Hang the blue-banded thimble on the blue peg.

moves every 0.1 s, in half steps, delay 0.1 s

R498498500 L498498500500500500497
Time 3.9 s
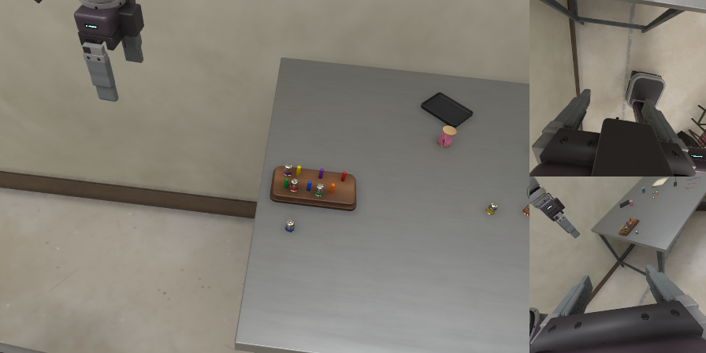C548 R426605311555550566564526428094e362515268 L450610399500600501482501402094e396517373

L510504492501498496500
L526514483500498492494
R498500498 L547528472501496488500
L565540463500492482493
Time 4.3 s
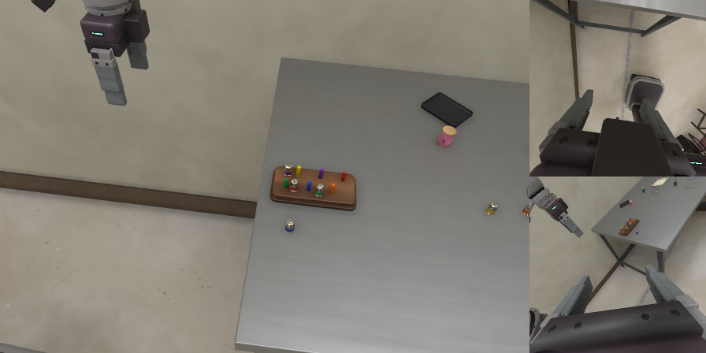C548 R426605311555550566564526427094e362515268 L454612397504600501483502401085e397518373

L584550455501490478500
L593556449500490473493
L600560446498490471500
L599562448499490469493
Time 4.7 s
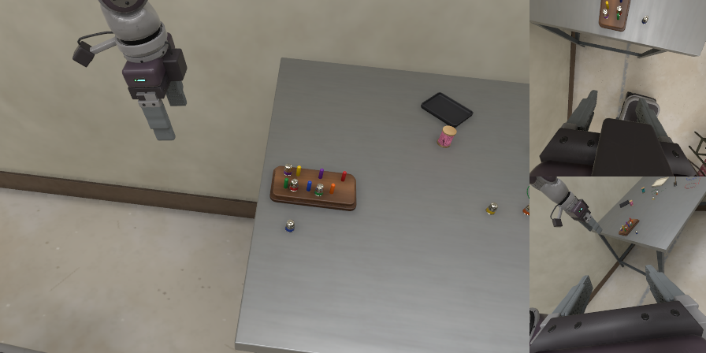C548 R426606311555551566564526427094e362515268 L470622389517598502490504401071e407524372

L601562451499490469500
L601564453497490469493
L598566456497492469500
L597570460497492469495
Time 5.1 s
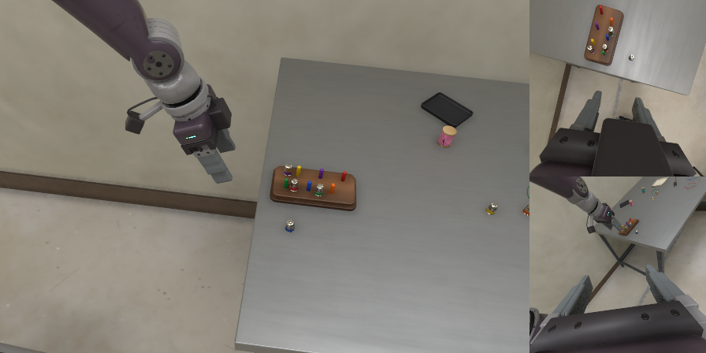C548 R426606311555551566564526427094e362515268 L495638378539592503499504400057e421536368

L587566466496492472500
L575560474497492475500
L557546482496494479500
L535530491497496485500
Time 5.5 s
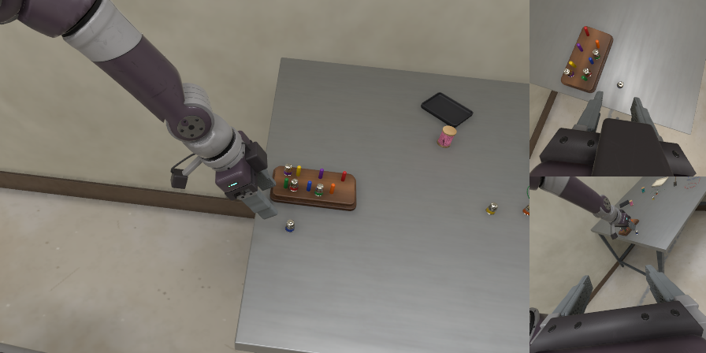C548 R426606311555551566564526427094e362515268 L513653372555584504505501400052e433552365

L520516494498498489500
L509506496499500494497
L502502498500500498497
hold
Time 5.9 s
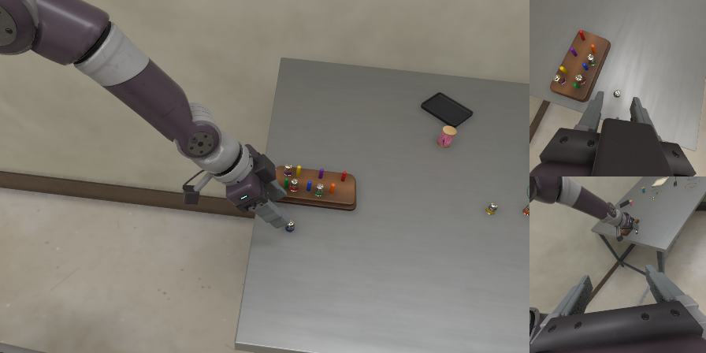C548 R426606311555551566564526427094e362515268 L517657372559581504507500400049e434561365

hold
hold
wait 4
L498496500
hold
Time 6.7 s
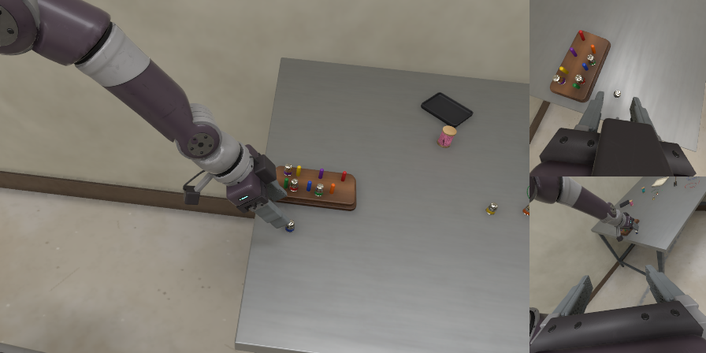C548 R426606311555551566564526428094e362515268 L517657372559581504507500400049e434561365

L496496499
hold
hold
L498500500500500500496
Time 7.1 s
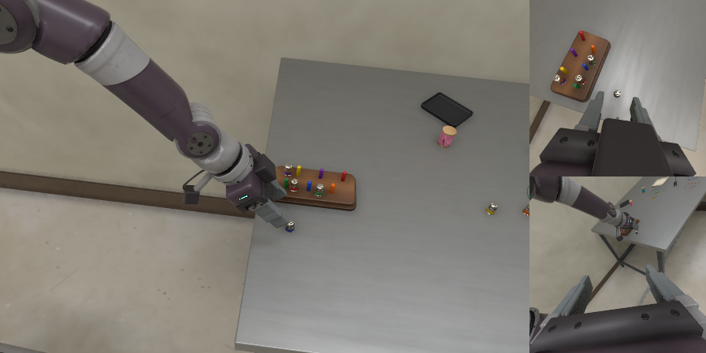C548 R426606311555551566564526428094e362515268 L517656372559581504507500400049e434561365

L504508499
L513516499500500498494
L519522498
L521526498500500500497
